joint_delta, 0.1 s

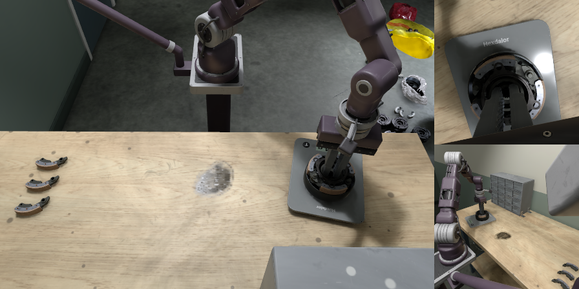R joints -45 38 -3 93 2 49 54, 451 264 71, 0 0 -100, -20 -98 0, 11. Camera 871 22 678, -63 -2 -78, -2 100 -1

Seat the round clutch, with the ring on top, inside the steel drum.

R513499520504483496439508
